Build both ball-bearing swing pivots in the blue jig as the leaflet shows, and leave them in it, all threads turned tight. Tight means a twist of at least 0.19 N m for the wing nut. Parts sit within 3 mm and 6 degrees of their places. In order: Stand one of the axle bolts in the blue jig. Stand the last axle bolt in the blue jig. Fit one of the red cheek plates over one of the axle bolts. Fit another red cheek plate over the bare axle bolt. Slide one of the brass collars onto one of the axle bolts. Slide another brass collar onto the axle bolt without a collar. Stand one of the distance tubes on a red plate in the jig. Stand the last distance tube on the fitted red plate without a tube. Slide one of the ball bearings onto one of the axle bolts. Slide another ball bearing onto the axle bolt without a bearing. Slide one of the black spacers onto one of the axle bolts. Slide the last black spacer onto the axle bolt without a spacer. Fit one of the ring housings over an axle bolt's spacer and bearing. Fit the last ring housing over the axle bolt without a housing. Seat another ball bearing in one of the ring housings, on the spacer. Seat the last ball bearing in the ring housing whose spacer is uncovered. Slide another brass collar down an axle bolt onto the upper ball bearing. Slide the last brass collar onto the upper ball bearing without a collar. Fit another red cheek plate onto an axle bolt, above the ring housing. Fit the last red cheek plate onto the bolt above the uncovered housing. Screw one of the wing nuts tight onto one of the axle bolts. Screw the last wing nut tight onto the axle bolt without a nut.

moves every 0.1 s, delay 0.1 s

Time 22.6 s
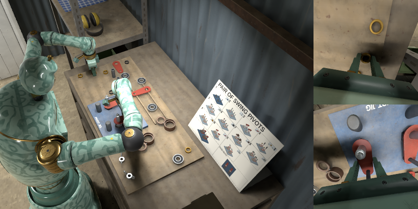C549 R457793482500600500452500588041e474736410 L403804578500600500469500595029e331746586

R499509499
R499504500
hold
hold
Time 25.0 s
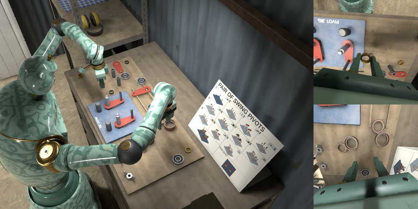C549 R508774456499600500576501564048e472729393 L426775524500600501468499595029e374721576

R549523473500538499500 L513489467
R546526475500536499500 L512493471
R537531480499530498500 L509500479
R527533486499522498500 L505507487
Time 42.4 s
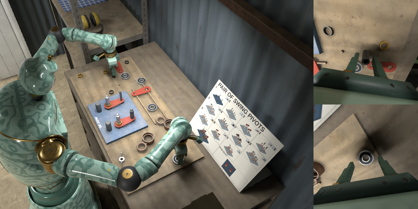C549 R521795428500600501515501401070e471747375 L433796571500600500468500595039e363739584

L499501499500501500461
hold
hold
hold
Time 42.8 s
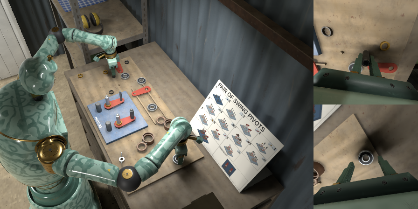C549 R521795428500600501515501401070e471747375 L433796570500600500469500595020e363740584

L500498500
L500492500
L500483498
L502472489500502500500
L506464478500506500500
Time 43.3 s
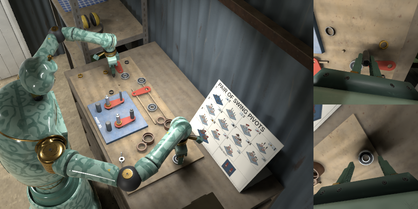C549 R521795428500600501515501401070e471747375 L434792570500600500469500595020e363738584

L510465464500510500500
L513471453500513500500
L515477447500515500500
L516480445500515500500
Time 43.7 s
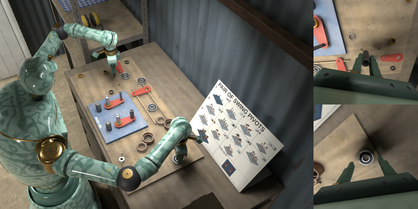C549 R521795428500600501515501401070e471747375 L438778553500600501485499599020e370730580

L516481445500515500500
L515481445500515500500
L514483447499515499500
L513486452499513499500
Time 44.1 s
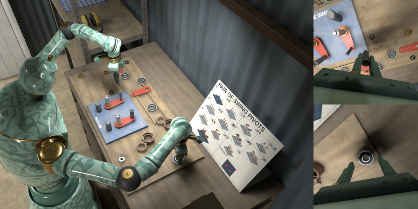C549 R521795428500600501515501401070e471747375 L446770530500600501508499600020e384722571

L510493466499509500500
L506499479500506500500
L502502491
hold
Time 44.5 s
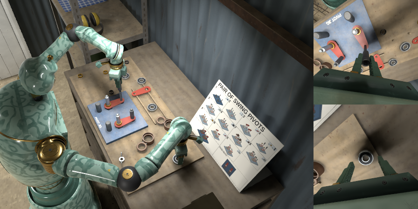C549 R521795428500600501515501401070e471747375 L450768517500600501520499598020e394720562

hold
hold
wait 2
L499499501
hold
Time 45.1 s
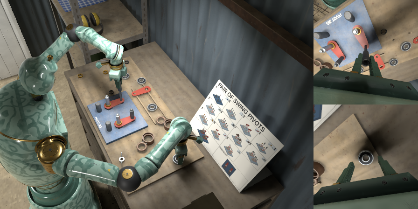C549 R521795428500600501515501401070e471747375 L450768517500600501520499598020e394720562

hold
hold
R499508500 L499504499
R499517500 L499508499
R499519500 L499512500
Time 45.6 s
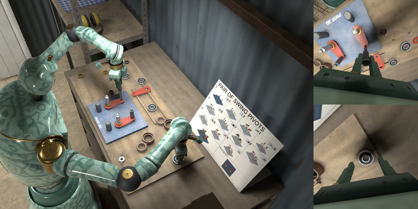C549 R521797428500600501515501401070e471748375 L449769517500600501520499598020e394720562

R499516500 L499515500
R499509500 L499521500e503517505
R499503500500500500460 L499527500
R500500500500500500460 L499528500
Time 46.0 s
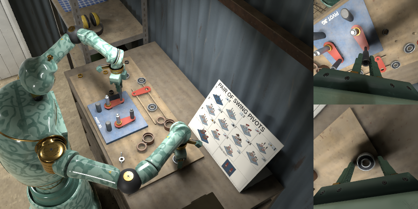C549 R521804428500600501515501401070e471752375 L449776517500600501520499598020e395725564

R499499500500500500460 L499526500
R499499499500500500490 L499518500
R499499499500500500490 L499510500
R500499500500500500490 L499504499
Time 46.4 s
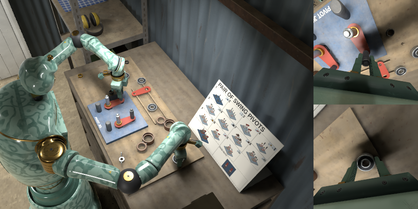C549 R521804429500600501515501401051e471752375 L449787517500600501520499598020e396732565

R500499500
hold
hold
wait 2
R497491501 L499500500500500500512
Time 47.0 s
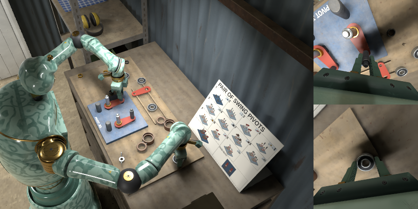C549 R521804428500600501515501401051e471752375 L449788517500600501520499598020e396733565

R493483504
R480476513
R466473523 L499497500
R456473530 L499490500
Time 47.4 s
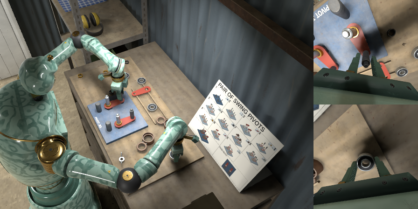C549 R515796432500600500515500401051e471749374 L449788517500600501520499598032e396733565

R451477533 L500481501
R449479534 L502469504
R449479534e505497517 L506461511500501500500
R449479535 L516471526500503500500
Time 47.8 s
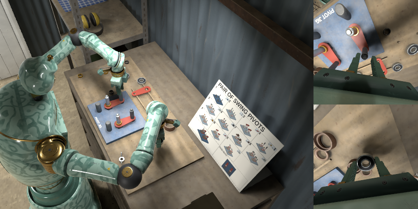C549 R495787446500600500515500401051e472745377 L450778518500600501520499598032e395728565

R448480535 L526488542500505500538
R449479535 L531505551500506500500
R449479535 L532515553500507500500
R449479535 L531522552500507499500
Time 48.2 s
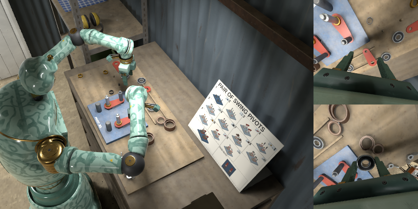C549 R473778460500600500515500401051e474743388 L461775536499600500528500596070e395728565

R450480534 L530526550501506499500
R453486531 L525532543501505499500
R460494527 L520536533501504499500
R474504517 L512532519
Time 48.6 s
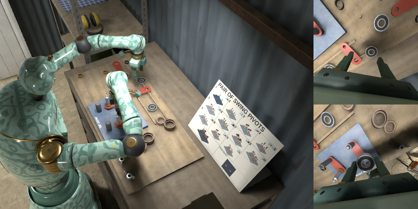C549 R453772474500600500515500401051e474739406 L473786556499600499536501593070e401739562

R488511507 L505524508
R495508501 L501512502
R498502500 L500504500
hold
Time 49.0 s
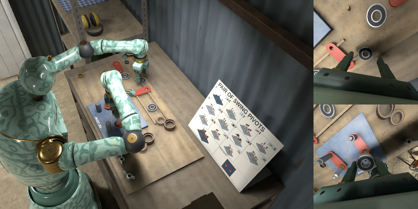C549 R448775477499600500515500401051e474741412 L475795559500600500537500593070e403745561

hold
hold
hold
R499504500 L499508500
R499509500500500499500 L499516500
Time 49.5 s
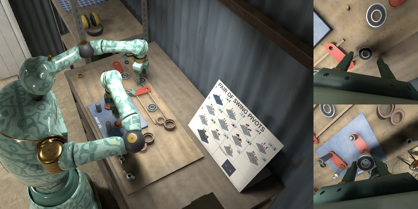C549 R448775477499600500515500401051e474742412 L475795559500600501537499593070e403746561

R500513500 L499519499
R500516499e501515499 L499516499
R499520499 L499509500
R499524500 L500503500500500500460
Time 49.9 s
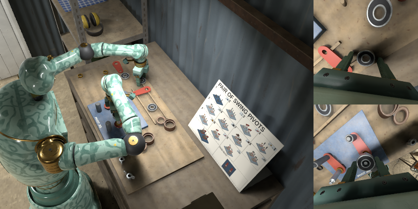C549 R448781477500600500515500401051e474746412 L475803559500600500537500593070e403750561

R499524500 L500499500500500500460
R499521499 L499499499500500500460
R499514499 L499499500500500500490
R499508500 L499499500500500500490
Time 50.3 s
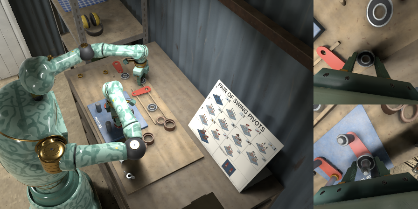C549 R448791477500600500515500401051e474753411 L475803559500600500537500593051e403750561

R499503500 L499499499500500499490
hold
L499499500500500500500
hold
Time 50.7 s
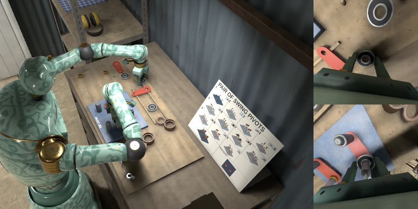C549 R448793477500600500515500401051e474755411 L475803559500600500537500593051e402750562

L500499500
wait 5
L499498499
hold
hold
hold
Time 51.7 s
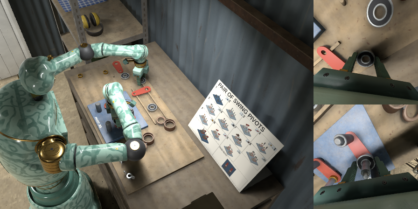C549 R448793477500600500515500401051e474755411 L475803559500600500537500593051e402750562

R499499500500500500513 L500494500
L499487499
L497476497
R499498499 L495467495
R499490499 L490464488
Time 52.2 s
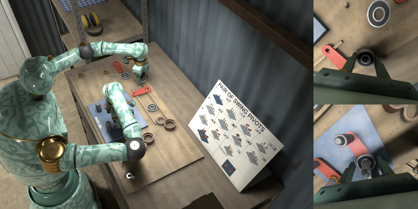C549 R448793477500600500515500401064e474754411 L475798559500600501537499593051e402747562

R500480499 L485465482
R503466500500501500500 L480468476
R510457500500504500500 L476472472
R526463500500509500500 L472478468
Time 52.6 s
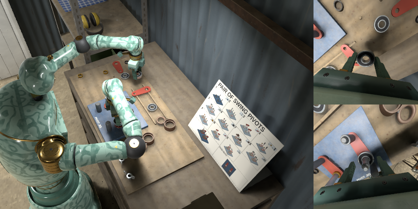C549 R449785477500600500515500401064e474749411 L469783552501600501537499593051e398739565

R543476499500515500513 L469481465
R556492499500519500500 L468484462
R561504500500521500500 L468487461
R563512499500522499500e501508498 L468489461
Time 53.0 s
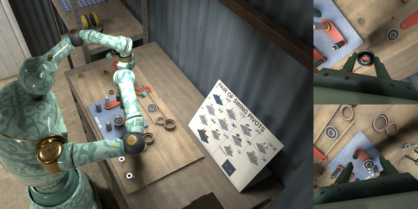C549 R465774477500600500495500400077e474740408 L457775537501600501537499593051e392731568

R563517499500522499500 L467491461
R562520500500522499500 L467492461
R560521500500521499500 L467494462
R555526499500519498500 L470498465
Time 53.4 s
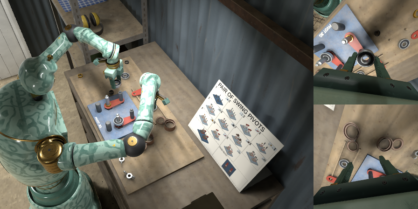C549 R492780477499600500463500407077e474743409 L443772521501600501537499593051e389724568

R546530499500516498500 L475503470
R529528500500510499500 L484507481
R514522500500504499500 L492509491
R504512501500501498500 L497506496
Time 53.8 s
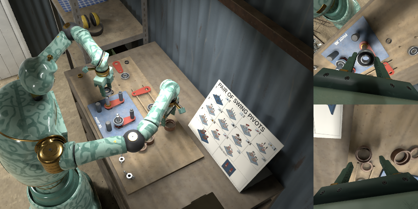C549 R511791477498600500443499418077e473747417 L434773509501600501537499593051e390721566

R500504500
L499499499
hold
L499500500
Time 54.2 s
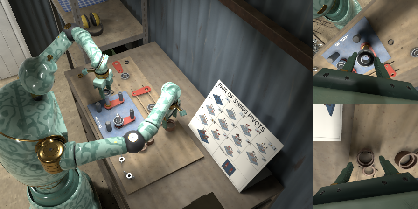C549 R513794477500600500442500418077e473749417 L433774508500600500537500593051e390721566

L499504500
L499509499
L499513499
L500515500
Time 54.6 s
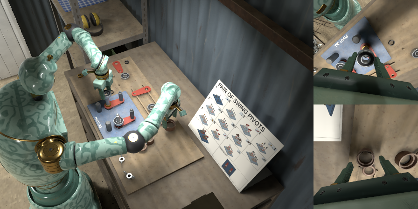C549 R513794478500600500442500418077e473749417 L433776508500600500537500593051e391723566

L499520500
L499525500e505520503
L499524500e505519502
L499521500e504516501
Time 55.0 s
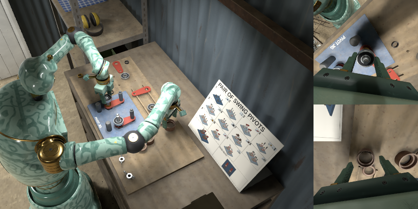C549 R513794478500600500442500418077e473749417 L433785508500600501537499593051e392729567

L499514500500500500500
L499508499
R499500500
hold
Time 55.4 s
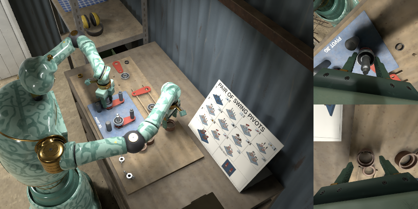C549 R513794478500600500442500418077e473749417 L433792508500600501537499593051e394734568

hold
hold
L499499500500500500513
hold
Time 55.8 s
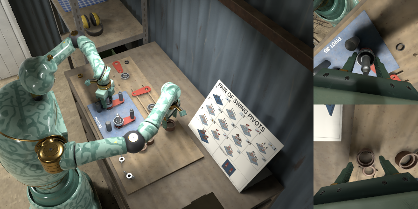C549 R513795478500600500442500418077e473749417 L433793508500600501537499593053e394734568

hold
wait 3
L500495500
L500487500
L499476499
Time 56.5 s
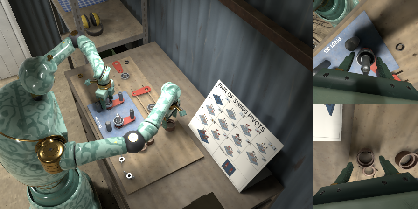C549 R513795478500600500442500418077e473749417 L433792508500600500537500593064e393734568

L499462499
L501457506
L503461518
L506475533500500500481
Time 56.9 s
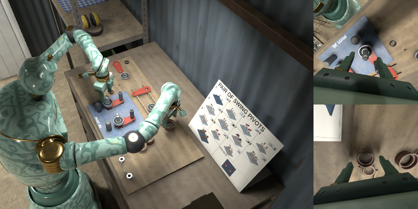C549 R513794478500600500442500418077e473749417 L433778509500600500537500593064e391724567

L509491547
L511505556
L511513558e483524518
L510516557
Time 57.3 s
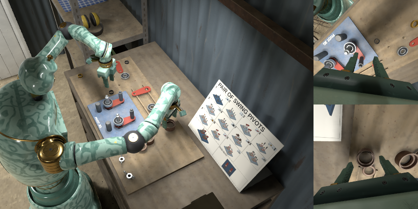C549 R513795478500600500442500418077e473749417 L437772527500600500537500593045e381725574

L511517557
L511518557
L511518557
L511518558
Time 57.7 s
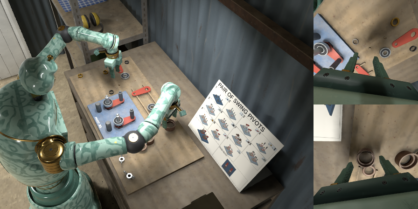C549 R513794478500600500442500418077e473750417 L441779552500600499537501593045e375735579

L511518558
L511518557
L511518557
L511518555
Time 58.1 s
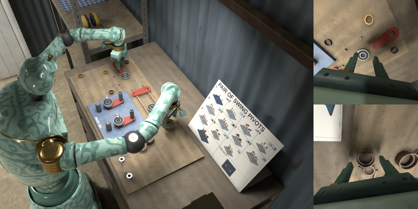C549 R513794478500600500442500418077e473750417 L446787577499600499537501593045e374742581

L511517552
L509513543
L505509529
L503505516
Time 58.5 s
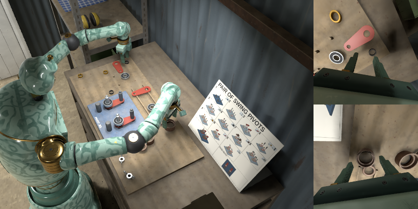C549 R513795478500600500442500418077e473750417 L450794598499600499537501593045e381747578

L502502506
hold
hold
hold
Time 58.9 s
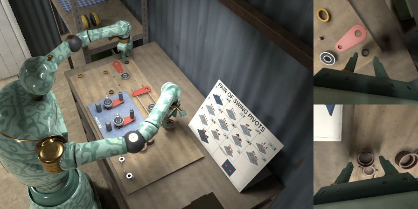C549 R513795478500600500442500418077e473750417 L451795603500600500537500593045e383748577

L499508499
L499517498
L499519499
L500516499
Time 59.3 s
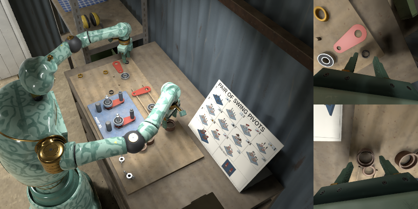C549 R513795478500600500442500418077e473750417 L450799602500600500537500593045e383750577

L499509499
L499502499500500500460
L499499500500500500460
L500500500500500500469
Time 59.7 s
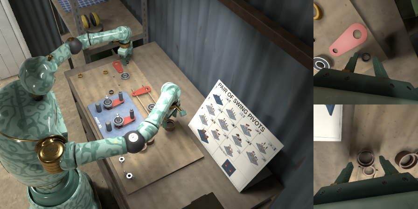C549 R513795478500600500443500418077e473750417 L450803602500600500537500593031e382752577

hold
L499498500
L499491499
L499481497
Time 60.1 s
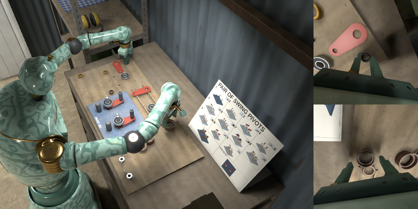C549 R513795478500600500442500418077e473750417 L450803602500600500537500593026e383752577

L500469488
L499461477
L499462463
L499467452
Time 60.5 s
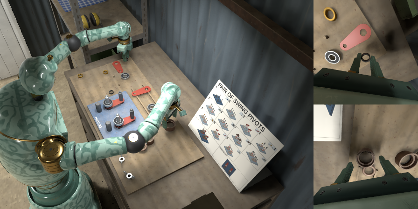C549 R513795478500600500442500418077e473749417 L450792597500600501537499593027e381747578

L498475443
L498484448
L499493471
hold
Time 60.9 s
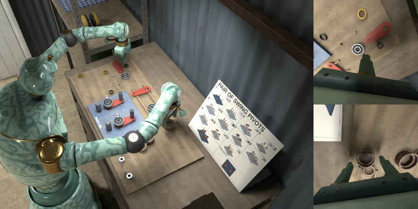C549 R513795478500600500442500418077e473749417 L450781576500600501537499593000e379740579

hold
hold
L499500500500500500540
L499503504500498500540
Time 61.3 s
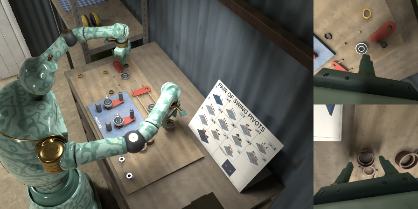C549 R513795478500600500443500418077e473750417 L450781574500600500537500593000e379740578

L499507511500494500533
L500515521500489500500
L500521530500485500500
L500524534500483500500
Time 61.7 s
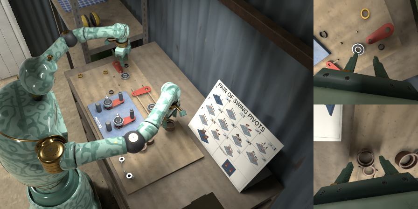C549 R513794478500600500442500418077e473750417 L450784579500600500529500596045e379741579

L500523533501483499500
L499518525501487499500
L499511515501492500500
L500504507
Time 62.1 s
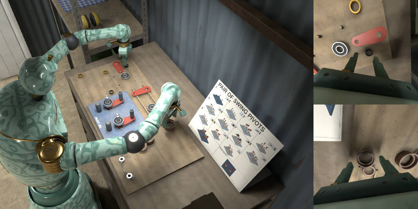C549 R513795478500600500442500418077e473750417 L450794592500600500506500600045e380746579

hold
hold
hold
L499508500
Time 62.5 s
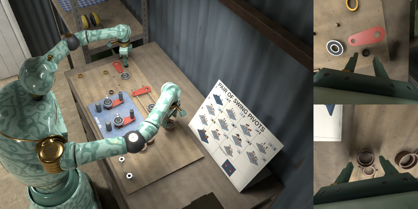C549 R513795478500600500442500418077e473750417 L450795594499600501503499600045e380747579

L500517500500500499500
L500519500
L500516500
L499509500
